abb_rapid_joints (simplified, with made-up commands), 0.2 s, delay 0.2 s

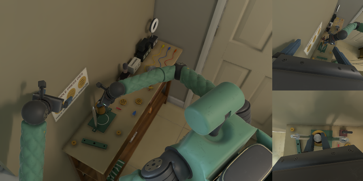R joints 64 20 -71 117 -135 89 49, 678 150 199, 44 31 -84, 59 -80 2, 23. L joints 43 62 5 126 -81 90 -5, 601 390 561, 55 -58 -60, -78 -62 -11, 110. Torso joints 679. Camera -99 565 1467, 45 -41 -80, -64 -77 3
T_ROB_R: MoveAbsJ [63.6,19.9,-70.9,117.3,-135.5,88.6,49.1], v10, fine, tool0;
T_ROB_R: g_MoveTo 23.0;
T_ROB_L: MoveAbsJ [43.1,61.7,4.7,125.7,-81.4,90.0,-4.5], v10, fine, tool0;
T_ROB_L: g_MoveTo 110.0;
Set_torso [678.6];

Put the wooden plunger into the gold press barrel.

T_ROB_R: MoveAbsJ [63.2,19.9,-70.6,116.9,-135.4,87.5,48.8], v10, fine, tool0;
T_ROB_R: g_MoveTo 12.0;
T_ROB_L: MoveAbsJ [43.2,61.6,4.6,125.7,-81.4,90.0,-4.5], v10, fine, tool0;
